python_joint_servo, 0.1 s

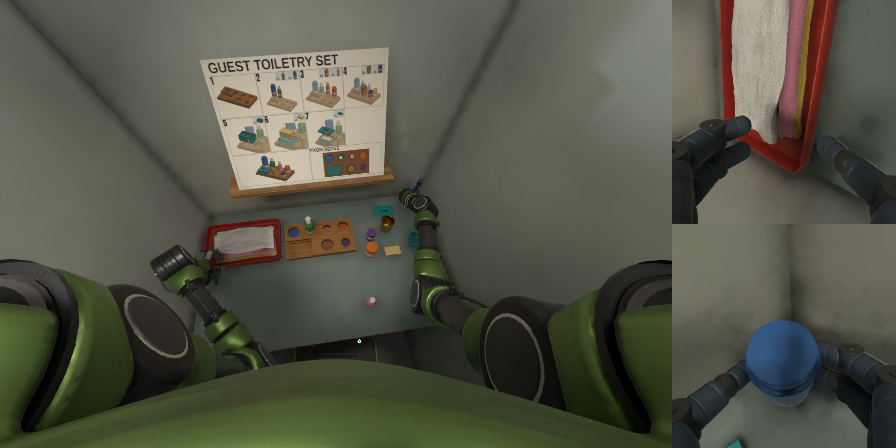R joints 12 17 66 45 -35 65, 727 -349 883, 63 -39 -67, -53 -85 0, 46, tips 0 -32 145, 12 31 146, -12 31 146. L joints 43 -11 117 -2 -108 -35, 381 442 923, 60 9 -80, -79 -12 -60, 53, tips 0 36 146, 12 -34 147, -12 -34 147. Torso joints 722. Base. Head 0 60. Camera 100 0 1711, 50 0 -87, 0 -100 0
right.servo_j([0.212, 0.289, 1.151, 0.792, -0.618, 1.133])
right.gripper.move(0.046)
right.move_thumb(0.000, -0.032, 0.145)
right.move_index(0.012, 0.031, 0.146)
right.move_middle(-0.012, 0.031, 0.146)
left.servo_j([0.757, -0.194, 2.037, -0.029, -1.883, -0.619])
left.gripper.move(0.053)
left.move_thumb(0.000, 0.036, 0.146)
left.move_index(0.012, -0.034, 0.147)
left.move_middle(-0.012, -0.034, 0.147)
torso.move(0.722)
base.move(0.000, 0.000, 0.000)
head.move(0.002, 1.051)

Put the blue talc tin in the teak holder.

right.servo_j([0.212, 0.287, 1.158, 0.787, -0.622, 1.139])
right.gripper.move(0.031)
right.move_thumb(0.000, -0.021, 0.143)
right.move_index(0.012, 0.022, 0.145)
right.move_middle(-0.012, 0.023, 0.145)
left.move_thumb(0.000, 0.035, 0.146)
head.move(0.004, 1.051)
